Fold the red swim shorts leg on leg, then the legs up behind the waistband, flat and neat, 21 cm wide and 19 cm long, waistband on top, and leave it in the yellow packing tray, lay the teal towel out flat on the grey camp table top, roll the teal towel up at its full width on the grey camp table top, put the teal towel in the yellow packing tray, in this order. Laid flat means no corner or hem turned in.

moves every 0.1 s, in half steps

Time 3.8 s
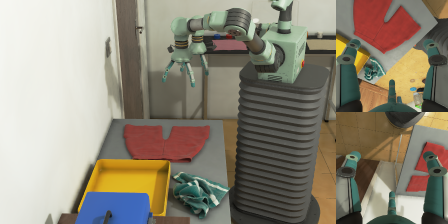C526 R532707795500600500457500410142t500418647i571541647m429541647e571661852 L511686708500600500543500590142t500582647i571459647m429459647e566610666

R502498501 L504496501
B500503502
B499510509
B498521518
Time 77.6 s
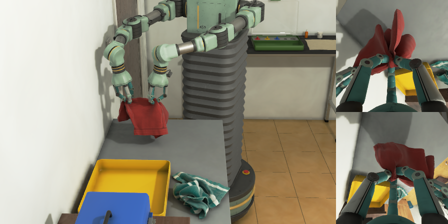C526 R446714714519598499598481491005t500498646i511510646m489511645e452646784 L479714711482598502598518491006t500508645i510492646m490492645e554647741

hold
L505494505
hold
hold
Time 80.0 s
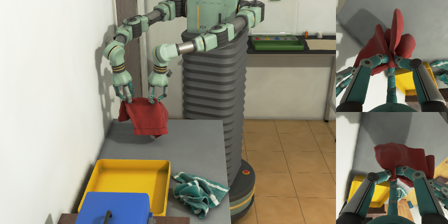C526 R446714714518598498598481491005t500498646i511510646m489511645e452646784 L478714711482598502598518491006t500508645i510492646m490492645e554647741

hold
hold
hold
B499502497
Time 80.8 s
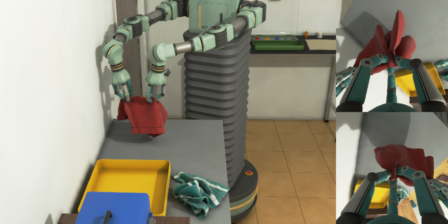C526 R444715721519598497597481485005t500498646i511510646m489511645e454646791 L476714717482598503597518485006t500508645i510492646m490492645e554647741

L514492507 B485540441
R510494508 B482545432
L509496504 B481550426
B481552422
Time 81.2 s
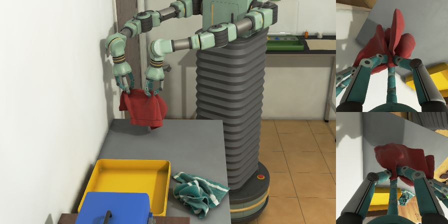C526 R443714741517598494593482469005t500498646i511510646m490511645e466646812 L474714732482598506593519469006t500508645i510492646m490493645e554647743

B481553421
B481552422
R504498501 B482550425
L504496501 B483546430
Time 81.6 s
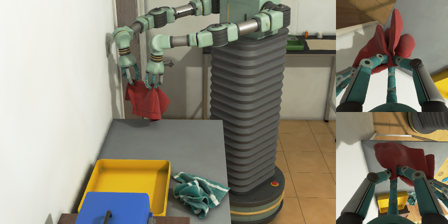C526 R447714772516598490583482447005t500498646i511510646m490511645e484646832 L475714755485598510582519446006t500508645i510492645m490493645e554647746

B485541438
L502498501 B487534449
B490527460
B492518472
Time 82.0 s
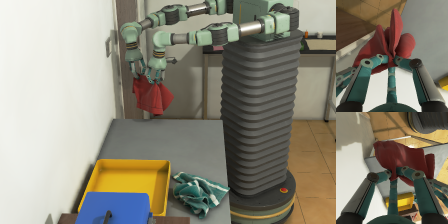C526 R454714790514598488573482434005t500498646i511510646m490511645e499646843 L478714768486598513573519434006t500508645i510492645m490493645e555647748

B496509485
B498505492
B499510487
B498521473
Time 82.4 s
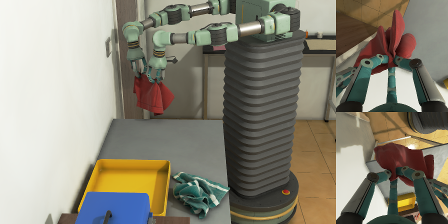C526 R454714795514598487570481432005t500498646i511510646m490511645e503646845 L478714772487598513570518431006t500508645i510492645m490493645e555647748

B498533459
B497542447
R516490491 B496549437
B496555429
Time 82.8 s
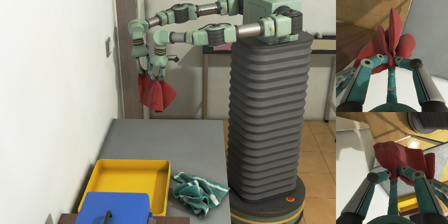C526 R461714805511598486560482422005t500498646i511510646m490511645e516646849 L481714780489598515559519422005t500508645i509492645m490493645e553647743

B497559424
B498560423
B498559424
B497556427
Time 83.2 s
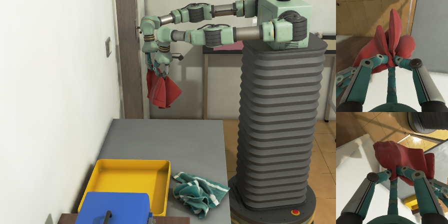C526 R472714819508598483543482412005t500498646i511510646m490511645e536646850 L487714790492598517543519412005t500508645i509492645m490493645e550647741

B497551433
B497544443
B497536454
B498526466
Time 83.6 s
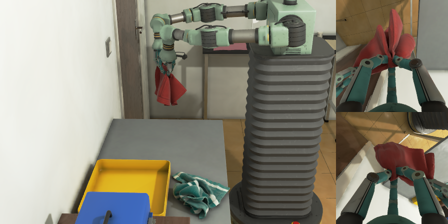C526 R485714830505598482525482405005t500498646i511510646m490511645e552646849 L494714799495598518525519405005t500507645i509492645m490493645e547647739

B499515480
B500507493
B502509500
B505519501
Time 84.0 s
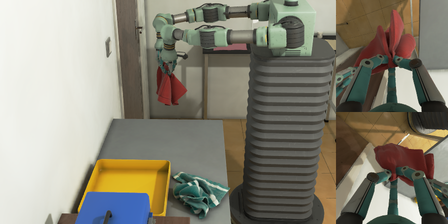C526 R487714831504598482522482404005t500498646i511510646m490511645e555646847 L495714800496598518521519404005t500507645i509492645m490493645e545647737

B508532500
B511544500
B513554500
B515560500
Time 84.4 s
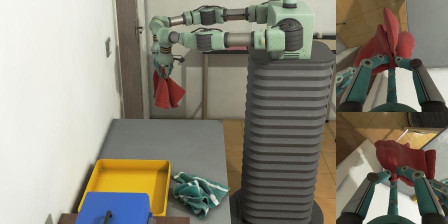C526 R481714815504598482522481404005t500498646i511510646m490511645e549646830 L489714783496598518521518404005t500507645i509492645m490493645e539647719

B516563500
B517564500
B516563499
B515559500
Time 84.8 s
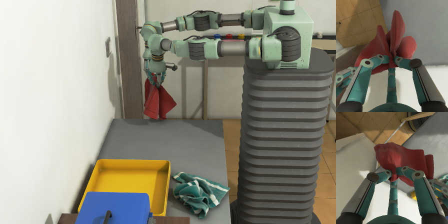C526 R472714788504598482522482404005t500498646i511510646m490511645e541646805 L480714757496598518521519404005t500507645i509492645m490493645e531647695

B513553500
B512545500
B509536500
B506524501
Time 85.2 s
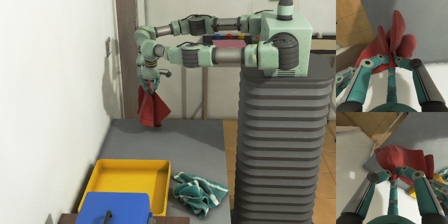C526 R465714768504598483522482404005t500498646i511510646m490511645e534646786 L473714737496598519521519404005t500507645i509492645m490493645e524647675

B502511500
hold
hold
hold
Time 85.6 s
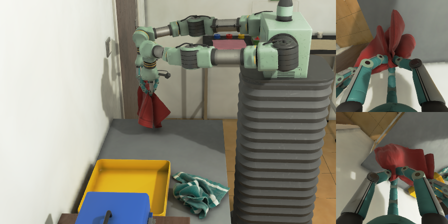C526 R465714767504598482522481404005t500498646i511510646m490511645e533646784 L473714736496598518521518404005t500507645i509492645m490493645e523647673

hold
hold
hold
hold
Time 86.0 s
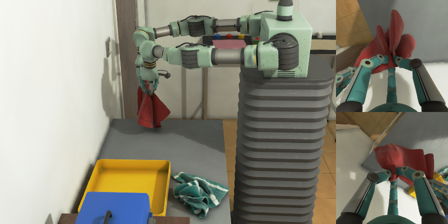C526 R465714767504598482522482404005t500498646i511510646m490511645e533646783 L472714735496598518521519404005t500507645i509492645m490493645e523647673

hold
hold
R508496500 L506496498
R507496496 L505496495
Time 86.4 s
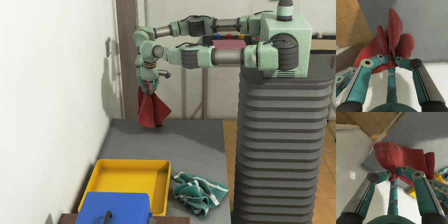C526 R465714767504598482522481404005t500498646i511510646m490511645e533646783 L473714736496598518521518404005t500507645i509492645m490493645e523647673

hold
hold
R508494477500502500500 L503494474
R509490456 L502490454500502500500
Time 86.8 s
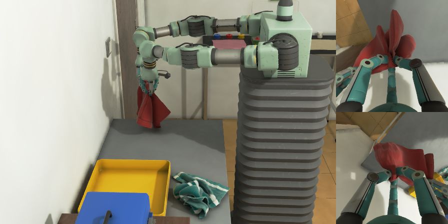C526 R465714766504598482521481404005t500498646i511510646m490511645e533646783 L472714735496598518521519404005t500507645i509492645m490493645e523647672

R511486425500506500500 L499486421502506499500
R510484400498508501500 L497484397502508499500
R511482381498510501500 L496484377502510499500
R513482374498510501500 L496484372502510501500
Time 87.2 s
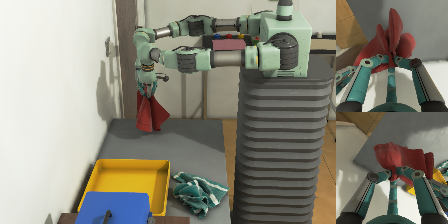C526 R465712754504598481518481404005t500498646i511510646m490511645e532646781 L471712722497598519518519404005t500507645i509492645m490493645e519645654

R515484380498510501500 L499484376502512499500
R515486388498510501500 L500484384502512499500
R516486398498512501500 L500486394502512499500
R516488407498512501500 L500488402502510499500
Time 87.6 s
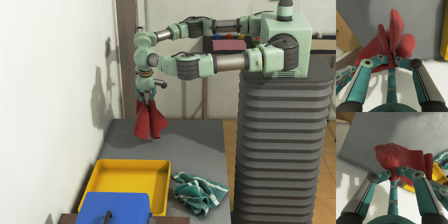C526 R467710731502598480511480403005t500498646i511510646m490511645e530645774 L470710698498598521511521403005t500507645i509492645m490493645e519644634

R516490415496512501500 L503490412502510499500
R516492423496512499500 L503490420502510499500
R519494433496510499500 L506492430502512499500
R519494441498510501500 L506494438502512499500
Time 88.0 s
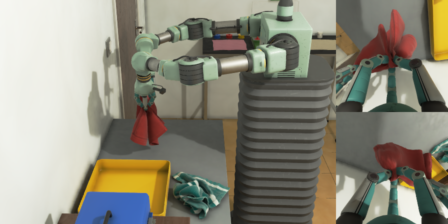C526 R469709716501598478504478402005t500498646i511510646m490511645e529646767 L470709684499598522504522403005t500507645i509492645m490493645e521643621

R520494451498510501500 L509494448500512500500
R520494459498512501500 L509496456500510500500
R522494467498512499500 L509496464500510500500
R522496475498512501500 L511496472502512499500
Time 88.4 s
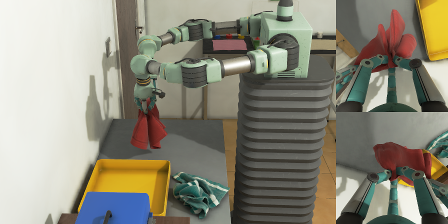C526 R472708708499597477498477403005t500498646i511510646m491511645e529646765 L471709675501597523498523403005t500507645i509492645m490493645e523642614

R522496484498510501500 L512496482502512501500
R523498492496510501500 L512498491502510501500
R523506502 L515506500
R524520512498504501500 L518518512500504500500
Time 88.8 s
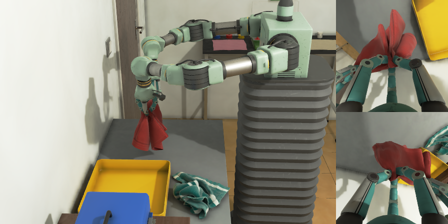C526 R475709705498597476492476403005t500498646i511510646m491511645e529648768 L472709673502597524492524403005t500507645i509492645m490493645e524643611

R526538526 L521536525
R526554536 L525554537
R527566547 L527566545
R528574550 L530574550
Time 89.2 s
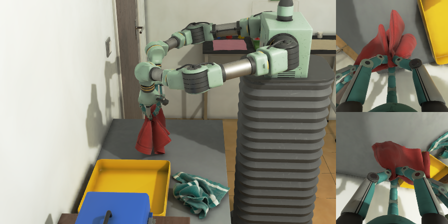C526 R479717710497597476491476403005t500498646i511510646m491511645e531654774 L476718678502597524491524403005t500507645i509492645m490493645e524648613

R529574552 L533574551
R531572552 L534570551
R534564549 L534562549
R535556546 L535554546
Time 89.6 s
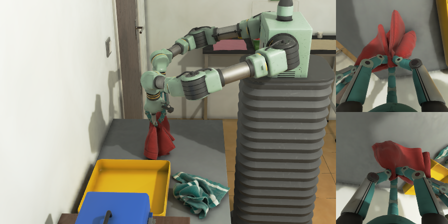C526 R484731719497597476491476403005t500498646i511510646m491511645e536662782 L481731687502597524491524403005t500507645i509492645m490493645e523657619

R537550546 L537550546
R540548547 L539548545
R542546547 L542548547
R542544549 L544546546
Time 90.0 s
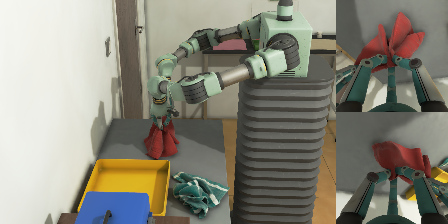C526 R490740727497597476492476403005t500498646i511510646m491511645e541667790 L487740695502597524491524403005t500507645i509492645m490493645e524663624

R546544546 L546544546
R546544546 L545542544
R547542545 L547542543
R547542545 L549542543
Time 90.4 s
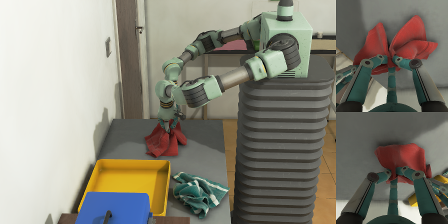C526 R498748735497597476491476403005t500498646i511510646m491511645e548672798 L495748703502597524491524403005t500507645i509492645m490493645e525669629

R549540543 L549540543
R551540542 L550538540
R550536538 L549536536
R547530535 L546532533
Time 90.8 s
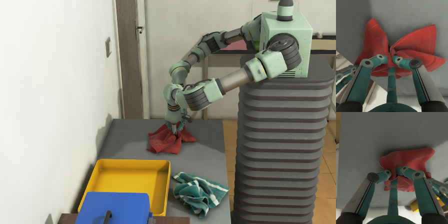C526 R506756743497597476491476403005t500498646i511510646m491511645e555675805 L503755710502597524491524403005t500507645i509492645m490493645e526675634

R538524527 L538524527
R528516519 L530516519
R519508509 L517508510
hold
